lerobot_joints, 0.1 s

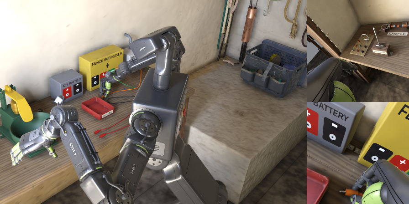R joints 82 90 -114 99 48 -27 74, 422 -516 15, 11 19 -97, 85 -52 0, 0, tips 13 35 124, 18 55 126, 7 44 64, -10 42 57, -22 41 51. L joints 112 94 -76 130 86 -90 58, 351 370 323, 5 -17 -98, -94 -34 1, 96, tips 15 12 123, 21 -106 124, 4 -106 125, -13 -107 122, -28 -104 102. Torso joints 391. Base. Camera -169 1224 1181, 14 -82 -55, -97 -22 8
{"right_j1.pos": 81.6, "right_j2.pos": 90.3, "right_j3.pos": -114.0, "right_j4.pos": 98.9, "right_j5.pos": 48.5, "right_j6.pos": -26.6, "right_j7.pos": 73.9, "right_grip.pos": 0, "right_thumb_x.pos": 13.2, "right_thumb_y.pos": 34.8, "right_thumb_z.pos": 124.1, "right_index_x.pos": 17.6, "right_index_y.pos": 55.1, "right_index_z.pos": 126.0, "right_middle_x.pos": 6.7, "right_middle_y.pos": 43.5, "right_middle_z.pos": 63.7, "right_ring_x.pos": -9.6, "right_ring_y.pos": 41.5, "right_ring_z.pos": 56.8, "right_little_x.pos": -21.5, "right_little_y.pos": 40.6, "right_little_z.pos": 51.4, "left_j1.pos": 111.6, "left_j2.pos": 94.4, "left_j3.pos": -76.2, "left_j4.pos": 130.3, "left_j5.pos": 86.3, "left_j6.pos": -90.3, "left_j7.pos": 58.3, "left_grip.pos": 100, "left_thumb_x.pos": 15.0, "left_thumb_y.pos": 12.0, "left_thumb_z.pos": 123.1, "left_index_x.pos": 21.1, "left_index_y.pos": -105.7, "left_index_z.pos": 124.2, "left_middle_x.pos": 4.0, "left_middle_y.pos": -106.2, "left_middle_z.pos": 125.3, "left_ring_x.pos": -12.5, "left_ring_y.pos": -106.9, "left_ring_z.pos": 121.5, "left_little_x.pos": -28.1, "left_little_y.pos": -104.4, "left_little_z.pos": 102.2, "t1.pos": 391.5, "forward.pos": 0.0, "left.pos": 0.0, "turn_left.pos": 0.0}

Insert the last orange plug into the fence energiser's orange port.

{"right_j1.pos": 81.6, "right_j2.pos": 90.2, "right_j3.pos": -114.0, "right_j4.pos": 98.8, "right_j5.pos": 48.4, "right_j6.pos": -26.5, "right_j7.pos": 74.1, "right_grip.pos": 0, "right_thumb_x.pos": 21.1, "right_thumb_y.pos": 57.8, "right_thumb_z.pos": 115.1, "right_index_x.pos": 20.1, "right_index_y.pos": 31.9, "right_index_z.pos": 115.3, "right_middle_x.pos": 6.7, "right_middle_y.pos": 44.5, "right_middle_z.pos": 62.8, "right_ring_x.pos": -10.1, "right_ring_y.pos": 42.0, "right_ring_z.pos": 56.4, "right_little_x.pos": -20.9, "right_little_y.pos": 40.2, "right_little_z.pos": 51.7, "left_j1.pos": 111.6, "left_j2.pos": 94.4, "left_j3.pos": -76.1, "left_j4.pos": 130.3, "left_j5.pos": 86.3, "left_j6.pos": -90.3, "left_j7.pos": 58.3, "left_grip.pos": 100, "left_thumb_x.pos": 15.0, "left_thumb_y.pos": 12.0, "left_thumb_z.pos": 123.1, "left_index_x.pos": 21.1, "left_index_y.pos": -105.7, "left_index_z.pos": 124.2, "left_middle_x.pos": 4.0, "left_middle_y.pos": -106.2, "left_middle_z.pos": 125.3, "left_ring_x.pos": -12.5, "left_ring_y.pos": -106.9, "left_ring_z.pos": 121.5, "left_little_x.pos": -28.1, "left_little_y.pos": -104.4, "left_little_z.pos": 102.2, "t1.pos": 391.4, "forward.pos": 0.1, "left.pos": 0.0, "turn_left.pos": 0.0}
